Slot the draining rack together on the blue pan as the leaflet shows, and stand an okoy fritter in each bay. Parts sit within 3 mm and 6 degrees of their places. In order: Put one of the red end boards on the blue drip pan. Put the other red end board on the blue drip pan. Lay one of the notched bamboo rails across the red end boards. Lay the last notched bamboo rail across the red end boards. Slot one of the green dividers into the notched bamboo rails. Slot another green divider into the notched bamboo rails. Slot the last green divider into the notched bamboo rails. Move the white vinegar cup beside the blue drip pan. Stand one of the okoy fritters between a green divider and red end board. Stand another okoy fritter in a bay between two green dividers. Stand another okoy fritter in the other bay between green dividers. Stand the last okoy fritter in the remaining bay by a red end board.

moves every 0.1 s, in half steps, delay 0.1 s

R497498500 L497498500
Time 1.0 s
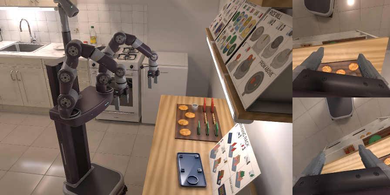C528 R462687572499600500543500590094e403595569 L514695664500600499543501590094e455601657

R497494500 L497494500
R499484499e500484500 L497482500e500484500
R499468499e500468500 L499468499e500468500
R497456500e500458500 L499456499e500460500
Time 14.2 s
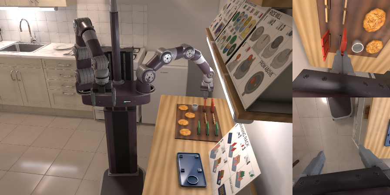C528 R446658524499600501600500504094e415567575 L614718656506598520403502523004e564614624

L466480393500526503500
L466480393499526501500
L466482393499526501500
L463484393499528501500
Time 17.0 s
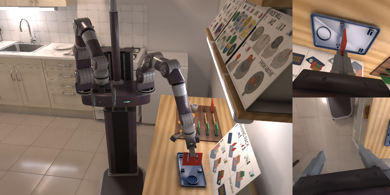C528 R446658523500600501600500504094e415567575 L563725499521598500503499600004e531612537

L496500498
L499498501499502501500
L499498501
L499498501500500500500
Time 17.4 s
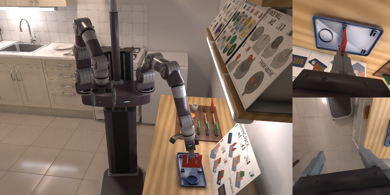C528 R446658523500600501600500504094e415566575 L563726498521598499505500600004e531613536

hold
L497498503
L497500503
L499504501
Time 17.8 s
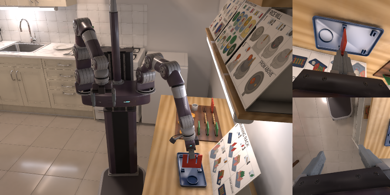C528 R446658523500600501600500504094e415567575 L563726498521598499505500600004e531613536

L500506500
L499506499500498500500
L497506500
L499506501
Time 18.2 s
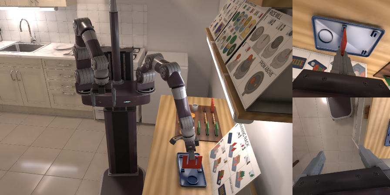C528 R446658523500600501600500504094e415567575 L563727498520598500504500600004e531615536

L499508501499500499500
L499508501
L499506501
L499506501
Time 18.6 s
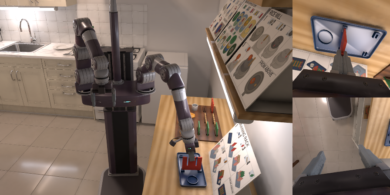C528 R446658523500600501600500504094e415567575 L563730498521598499504500600004e531617535

L499508501
L499508501
L499506501
L499506501
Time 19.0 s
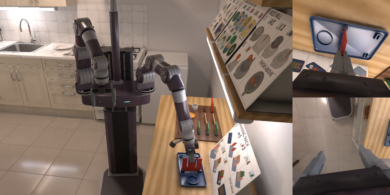C528 R446658523500600501600500504094e415567575 L563732498521598499504500600004e531619535

L499506501
L499504501
hold
L499498501
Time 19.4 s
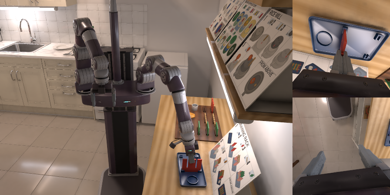C528 R446658523500600501600500504094e415566575 L563733498521598499504500600004e532620534

hold
hold
hold
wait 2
L499498501500500500511
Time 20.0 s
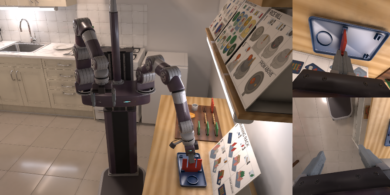C528 R446658523500600501600500504094e415567574 L563733498521598499504500600004e532620534

hold
hold
L497490503
L497480503
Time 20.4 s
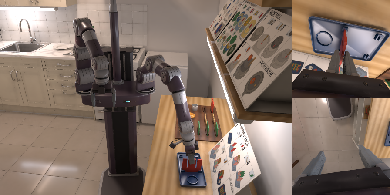C528 R446658523500600501600500504094e415567575 L563733497521598499504500600015e532620534

L497464503
L498448504500500500514
L505446517500496500500
L512456537500490500500
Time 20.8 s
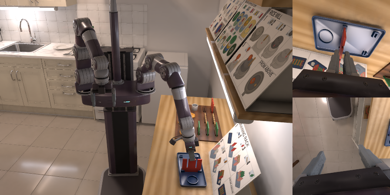C528 R446658523500600501600500504094e415567575 L563728498521598499504500600015e531614536

L524472562501484499500
L535488587503478497500
L539498600503476497500
L540500604501474499500
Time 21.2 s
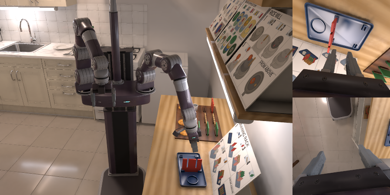C528 R446658523500600501600500504094e415567574 L567720508521598501495500600029e533606544

L539500605503474497500
L540500607503474497500
L541502605503472497500
L540502607503472497500
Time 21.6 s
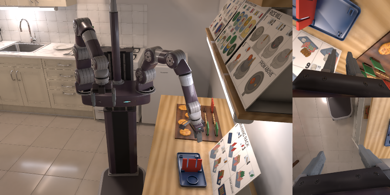C528 R446658523500600501600500504094e415567574 L578720533522597507474499596029e540604554

L539500605503474497500
L540500604503474497500
L540500607504474496500
L540500607504474496500
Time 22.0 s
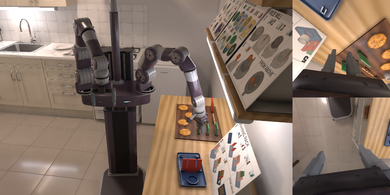C528 R446658523500600501600500504094e415567574 L588721555521597512455498589029e547603566

L540500604503474497500
L539500605503472497500
L539500605504472496500
L540500604504474496500
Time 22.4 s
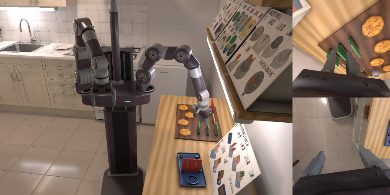C528 R446658523500600501600500504094e415567574 L597721578519597518438498578029e553605578

L541498605503474497500
L541498605503474497500
L540500604503474497500
L540500604502474496500
